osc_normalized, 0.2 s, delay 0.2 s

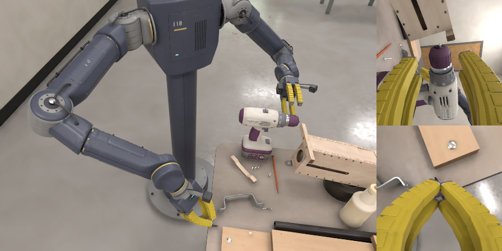R 660 -222 30, 46 39 -80, 48 -87 -15, 0. L 499 219 197, 81 -58 -4, 3 -3 100, 57. Camera 989 -453 852, -64 31 -70, 45 89 -1

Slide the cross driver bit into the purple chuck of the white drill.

[-0.011, -0.031, -0.019, 0.017, -0.122, 0.180, 0.99, 0.000, 0.000, 0.000, 0.000, 0.000, 0.000, -0.02]
